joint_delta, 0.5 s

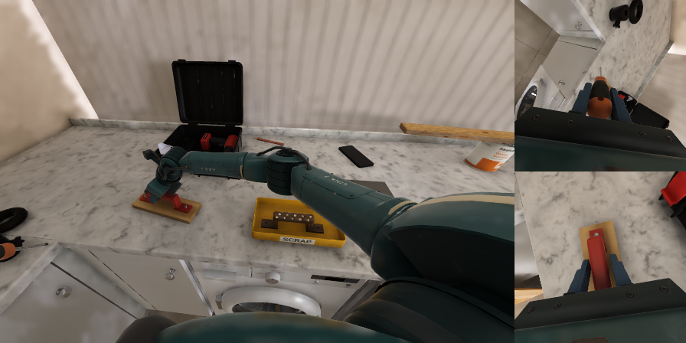R joints 72 6 -83 53 -109 47 3, 649 50 58, 41 42 -81, 70 -71 -1, 36. L joints 96 78 -84 140 -116 78 149, 420 272 247, 64 0 -77, 76 -10 64, 32. Torso joints 493. Base. Head -28 39. Camera 105 -40 521, 68 -36 -64, -47 -88 0

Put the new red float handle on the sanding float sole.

R506504502510500505506518 L500500500501499500500468
